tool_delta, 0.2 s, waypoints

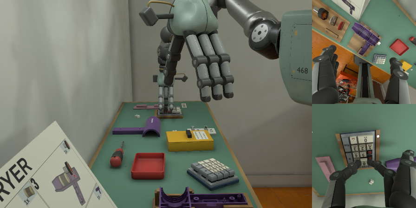R 37 351 1369, -1 100 0, -4 0 -100, 13, tips 0 -16 145, 23 95 135, 0 15 147, -23 95 135. L 58 104 549, 0 100 0, -48 0 88, 126, tips 0 76 145, 23 -74 147, 0 -74 147, -23 -74 147. Base. Camera 407, -1 25 97, 100 2 0

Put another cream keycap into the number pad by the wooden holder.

R498499502500500500496t500501500i500504496m500499500r500504496 L500500500 B500500500
